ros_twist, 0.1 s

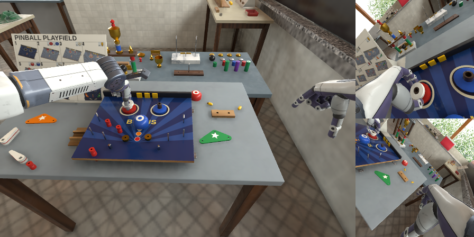R 383 -445 1007, 0 0 -100, 99 10 0, 72, tips 15 -12 123, 15 106 123, 6 43 75, -10 40 66, -21 39 59. L 722 60 881, 0 0 -100, -100 -1 0, 40, tips 15 -18 125, 24 -73 126, 6 -73 125, -10 -43 56, -22 -42 51. Base. Head -13 44. Camera 130 -18 1333, 70 -16 -70, -22 -98 0

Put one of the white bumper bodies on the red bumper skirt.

right_twist: {linear: {x: 0.000, y: 0.000, z: 0.000}, angular: {x: 0.00, y: 0.00, z: 0.00}}
right_gripper: {position: 0.072}
right_thumb: {thumb_x: 0.000, thumb_y: 0.000, thumb_z: 0.000}
right_index: {index_x: 0.000, index_y: 0.000, index_z: 0.000}
right_middle: {middle_x: 0.000, middle_y: 0.000, middle_z: 0.000}
right_ring: {ring_x: 0.000, ring_y: 0.000, ring_z: 0.000}
right_little: {little_x: 0.000, little_y: 0.000, little_z: 0.000}
left_twist: {linear: {x: 0.000, y: 0.000, z: 0.000}, angular: {x: 0.00, y: 0.00, z: 0.00}}
left_gripper: {position: 0.046}
left_thumb: {thumb_x: -0.001, thumb_y: 0.026, thumb_z: 0.001}
left_index: {index_x: 0.001, index_y: -0.024, index_z: 0.001}
left_middle: {middle_x: 0.000, middle_y: -0.023, middle_z: 0.001}
left_ring: {ring_x: 0.000, ring_y: 0.000, ring_z: 0.000}
left_little: {little_x: 0.000, little_y: 0.000, little_z: 0.000}
cmd_vel: {linear: {x: 0.000, y: 0.000}, angular: {z: 0.00}}
head: {pan: 0.00, tilt: 0.00}
